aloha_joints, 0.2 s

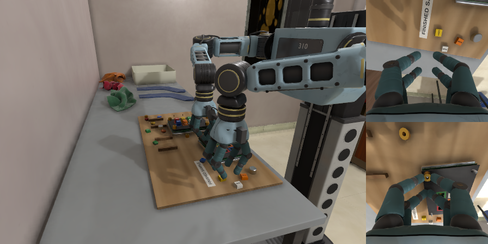R joints 90 22 -101 98 -91 76 77, 435 -18 53, -1 5 -100, -100 1 1, 8, tips 18 -11 130, 19 13 130, -19 5 130, -19 -4 130. L joints 104 53 -111 105 -85 78 -121, 472 233 92, 0 0 -100, -99 -16 0, 22, tips 19 19 131, 19 -19 131, -19 -19 131, -19 19 131. Torso joints 651. Base. Camera 693 629 403, -25 -89 -39, -96 27 0
[1.811, 0.931, -1.940, 1.829, -1.482, 1.363, -2.119, 0.19, 0.019, 0.019, 0.131, 0.019, -0.019, 0.131, -0.019, -0.019, 0.131, -0.019, 0.019, 0.131, 1.575, 0.385, -1.770, 1.716, -1.581, 1.324, 1.341, 0.07, 0.018, -0.011, 0.130, 0.019, 0.013, 0.130, -0.019, 0.005, 0.130, -0.019, -0.004, 0.130, 0.651, 0.000, 0.000, 0.000]

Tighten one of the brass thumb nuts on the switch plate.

[1.811, 0.931, -1.940, 1.829, -1.482, 1.363, -2.119, 0.19, 0.019, 0.019, 0.131, 0.019, -0.019, 0.131, -0.019, -0.019, 0.131, -0.019, 0.018, 0.131, 1.575, 0.383, -1.769, 1.709, -1.590, 1.324, 1.564, 0.00, 0.018, 0.013, 0.116, 0.019, -0.023, 0.107, -0.019, -0.027, 0.105, -0.019, 0.028, 0.106, 0.651, 0.000, 0.000, 0.000]
